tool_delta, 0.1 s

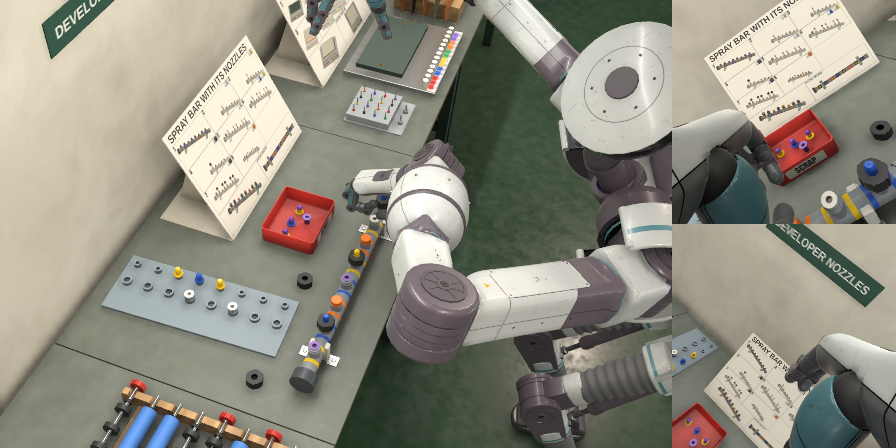R 64 897 1358, 0 100 0, -99 0 10, 119, tips 21 -14 152, 30 130 154, 6 130 155. L 123 1267 1197, -6 100 3, 93 7 -35, 12, tips 24 -36 133, 26 -81 135, 9 -54 92. Base. Camera 1398, 3 73 68, 100 -4 0

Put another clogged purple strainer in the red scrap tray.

R501500500500500500500t500500500i500500500 L442501498500500499499t500501500i500500500m500500500 B500500500
